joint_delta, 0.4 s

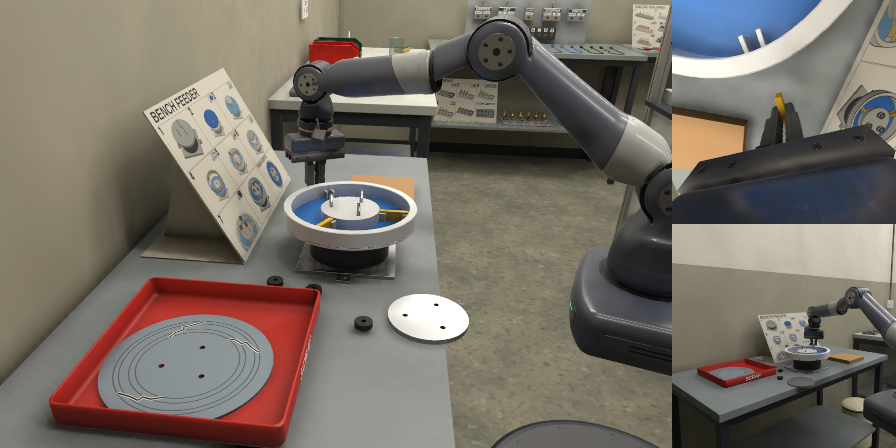R joints -4 62 37 1 81 -133, 695 52 56, 1 2 -100, 68 73 2, 7. Torso joints 455. Camera 216 1001 479, 37 -83 -42, -91 -42 1

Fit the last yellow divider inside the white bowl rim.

R489419533518525519493
